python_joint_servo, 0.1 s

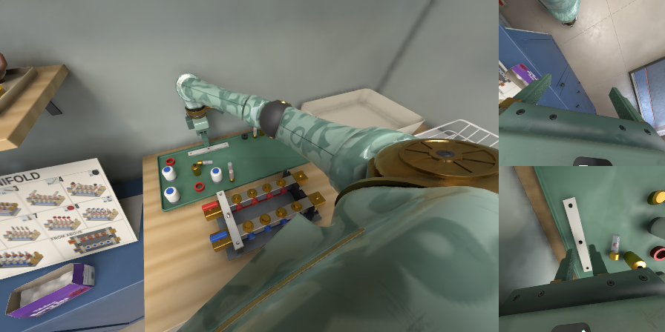R joints 73 24 -58 53 99 -118 -7, 605 -263 960, -1 -1 -100, -93 36 1, 28. L joints 88 120 -68 137 -118 121 -173, 204 463 1123, 0 1 -100, -50 87 0, 110. Torso joints 377. Base. Head -42 50. Camera 110 -51 1410, 48 -43 -77, -67 -74 0
right.servo_j([1.271, 0.419, -1.012, 0.931, 1.736, -2.054, -0.125])
right.gripper.move(0.028)
left.servo_j([1.531, 2.087, -1.187, 2.387, -2.058, 2.108, -3.011])
left.gripper.move(0.110)
torso.move(0.377)
base.move(0.000, 0.000, 0.000)
head.move(-0.732, 0.872)

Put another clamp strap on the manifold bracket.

right.servo_j([1.263, 0.417, -1.011, 0.924, 1.723, -2.039, -0.144])
